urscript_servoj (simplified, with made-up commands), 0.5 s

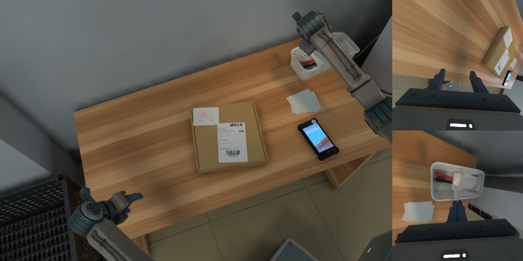R joints 33 39 70 4 -103 -8, 584 -691 939, -9 -48 -87, -19 -85 49, 0. L joints 40 4 65 36 -103 -3, 709 173 887, 2 -52 -85, -16 -84 51, 60. Torso joints 791. Camera 312 163 1904, 36 -28 -89, -74 -67 -9
right: servoj([0.5791, 0.6842, 1.2181, 0.0637, -1.7980, -0.1482])
right: rq_move(255)
left: servoj([0.7025, 0.0737, 1.1326, 0.6261, -1.7917, -0.0530])
left: rq_move(116)
set_torso([0.791])

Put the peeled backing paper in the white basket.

right: servoj([0.8050, 0.6514, 0.8549, -0.0418, -1.7277, -0.0996])
right: rq_move(254)
left: servoj([0.7013, 0.0741, 1.1358, 0.6270, -1.7935, -0.0521])
